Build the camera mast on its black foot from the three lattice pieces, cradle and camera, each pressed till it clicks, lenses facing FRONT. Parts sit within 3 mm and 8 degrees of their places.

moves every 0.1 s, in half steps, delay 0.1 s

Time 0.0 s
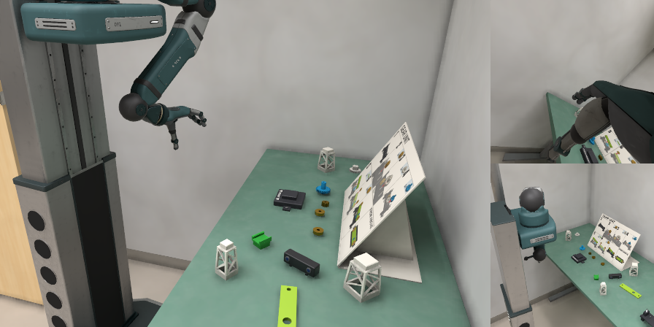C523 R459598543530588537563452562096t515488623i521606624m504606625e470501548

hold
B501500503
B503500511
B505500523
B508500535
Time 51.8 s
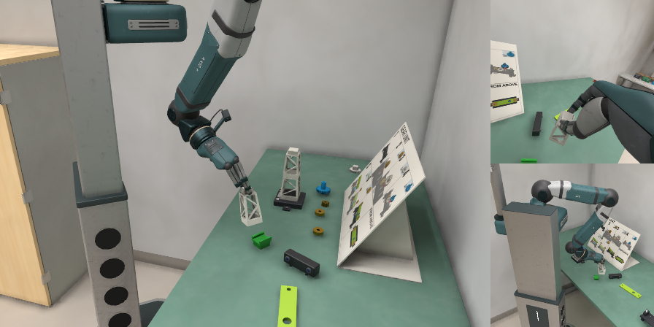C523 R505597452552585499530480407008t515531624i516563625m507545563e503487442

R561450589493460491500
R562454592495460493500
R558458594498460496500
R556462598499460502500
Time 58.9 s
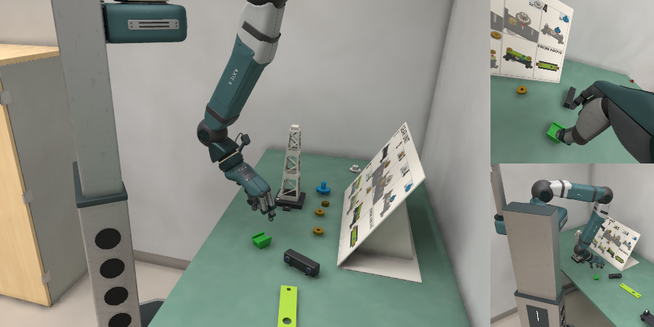C523 R515622463522596517561500421030t515515625i516578625m506543574e513491456

R500544500e500544500
R500548500e500548500
R500544500e500544500
R500530500e501530498
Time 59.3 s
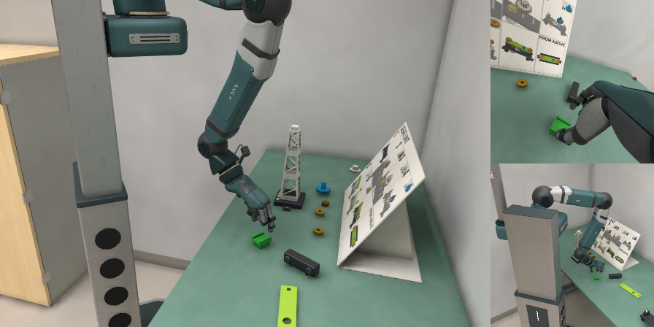C523 R515631463522596517561500421030t515515625i516578625m506543574e512499456

R500512500
hold
hold
hold
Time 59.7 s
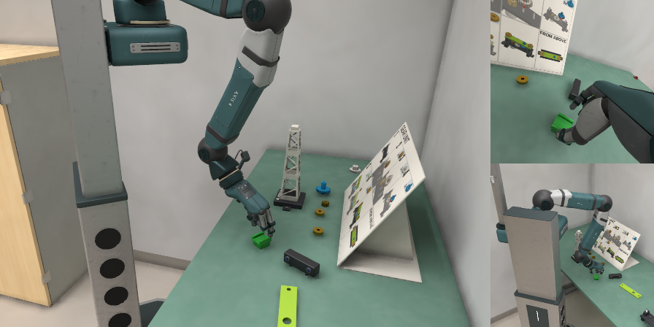C523 R515634463522596517561500421030t515515625i516578625m506543574e513503456

hold
R500512500
R498524499
R498530499
R500528500
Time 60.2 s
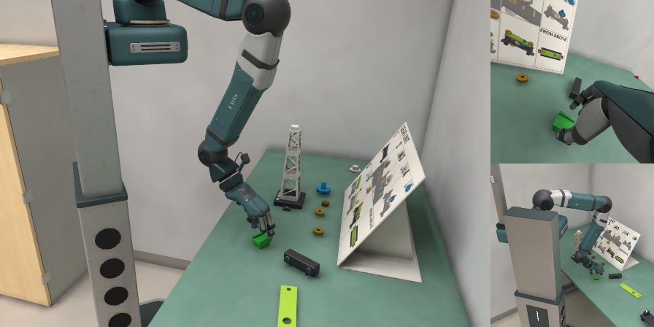C523 R515636463522596517561500421030t515515625i516578625m506543574e512505456

R500522500
R500514500
hold
hold
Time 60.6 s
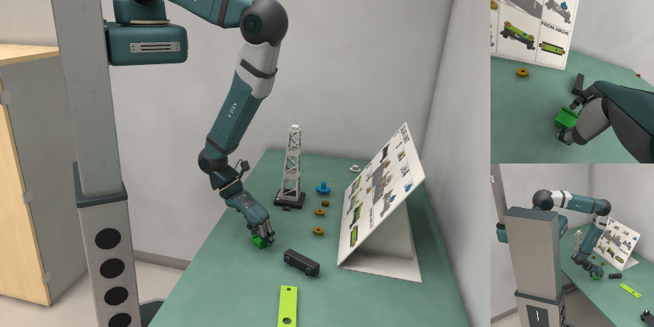C523 R515641463522596517561500421030t515515625i516578625m506543574e511510457

R501500498
Rt500512500i500488500
hold
Rt500502500i500498500
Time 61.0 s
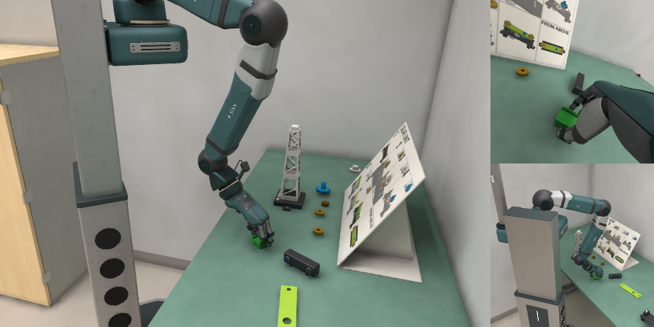C523 R515641463522596517561500421022t515521625i515573626m506543574e511510457

Rt500503499i500498499m500500498
Rt500504499i500497499m500500497
hold
Rm500500498
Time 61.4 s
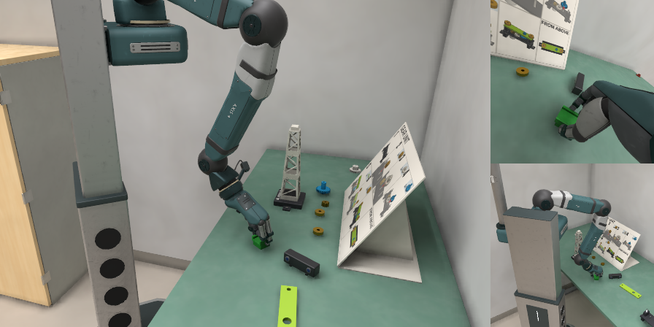C523 R515641463522596517561500421018t515524624i515570625m506544572e511510457

hold
Rm500500499
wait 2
R498502499505508496500
R497504501508516491500
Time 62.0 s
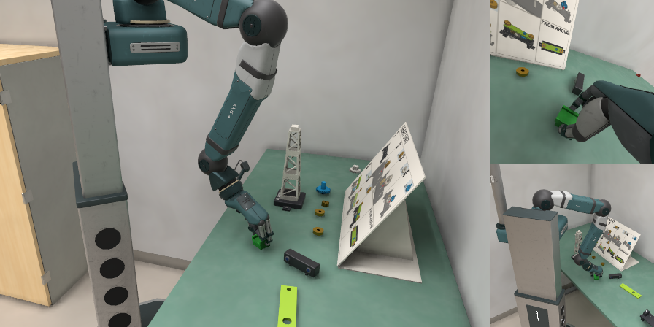C523 R515641463522596517561500420018t515524624i515570625m506543571e511510457

R496502500510518487500
R496502500508518486500
hold
R500502500502504497500
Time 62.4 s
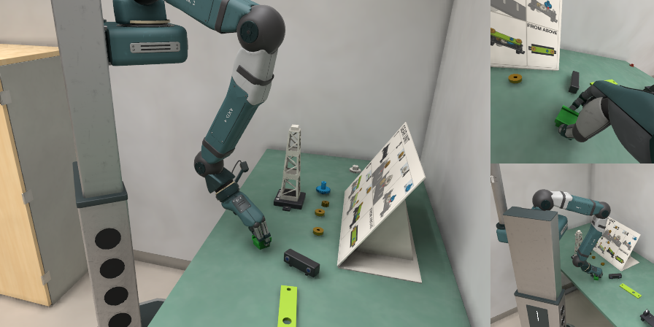C523 R514641463533592519550500413018t515524624i515570625m506543570e510513456

hold
hold
Rt500504499i500495499
R500496500t501510498i501490498m500500499
R508476502499498497500t501516496i502484496m500500497
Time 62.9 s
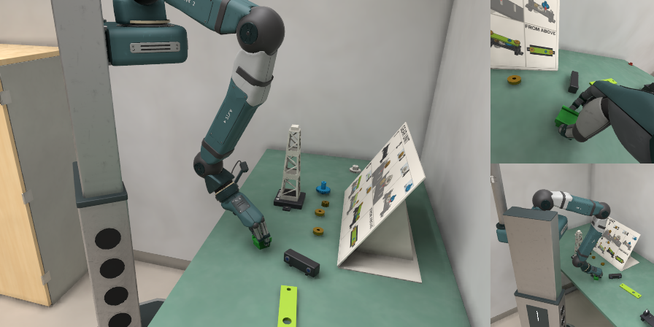C523 R514641463533592519550500413017t515524624i515570625m506543570e510513456

R517452503497496494500t501518495i502482495
R530430508491492488500m500500497
R539418516488488481500m500500497
R548410526486484476500i503482495m500500497
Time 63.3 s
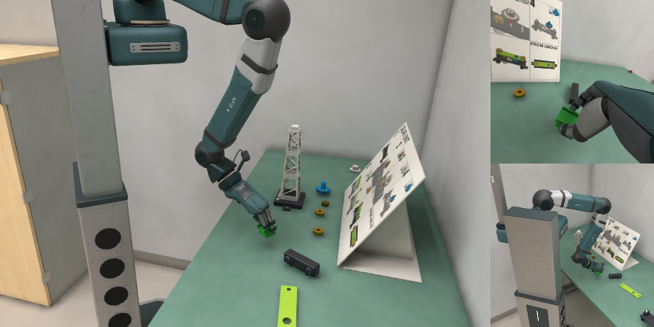C523 R519630464538591517553494415016t515526624i515569625m506544567e513507457

R551406535486482476500m500500497
R552406542490480478500
R552408549491480481500
R551410555494478483500m500501499
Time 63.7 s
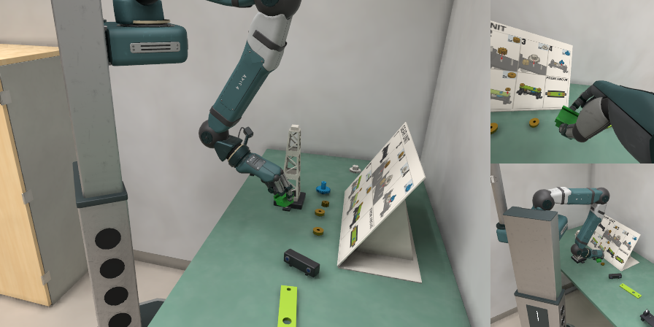C523 R529611470550586515561478424016t515526624i515569625m507544564e519496465

R550412562495478485500
R546414568498476492500
R543416574499476497500
R537420580500474504500
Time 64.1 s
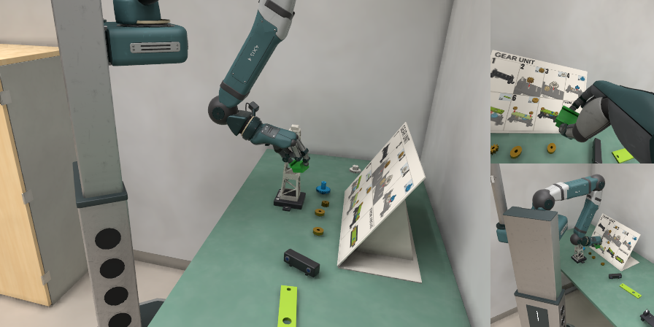C523 R539593483553582520571471435016t515526624i515569625m506545563e523481477

R531424585501474510500
R525428591501474514500
R518432596501472519500
R509440600500472523500
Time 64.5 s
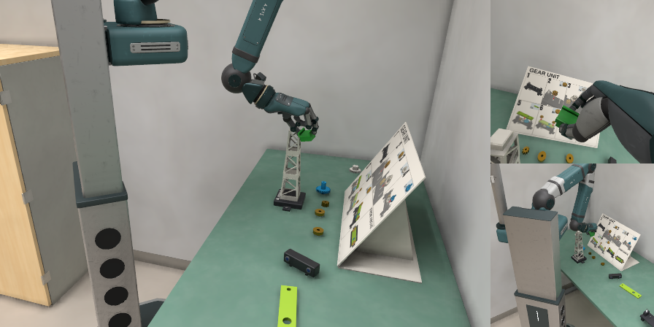C523 R545578500542586530583477450016t515526624i515569625m506545563e521458492

R498452598499472525500
R487476590499474525500
R480502574498478524500
R483522548498486520500
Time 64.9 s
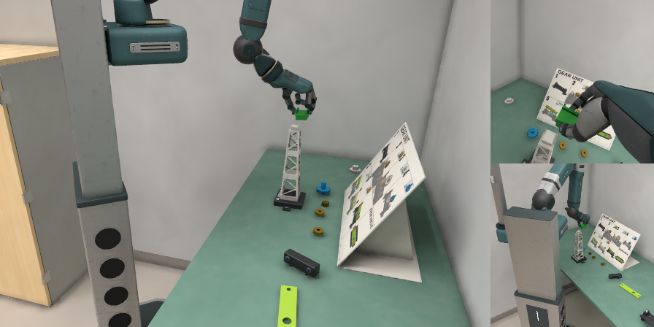C523 R543570519520592535594492466016t515526624i515569625m506545563e511439506

R490530524498494515500
R495522509499498509500
hold
hold
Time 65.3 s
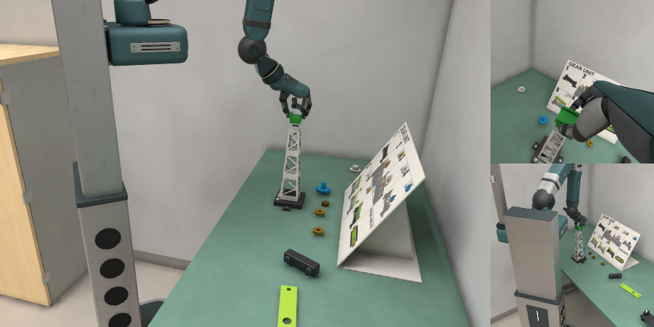C523 R541575523510593534596500471016t515526624i515569625m506545563e511439511

hold
R500506500
R498512499498498499500
R497514501
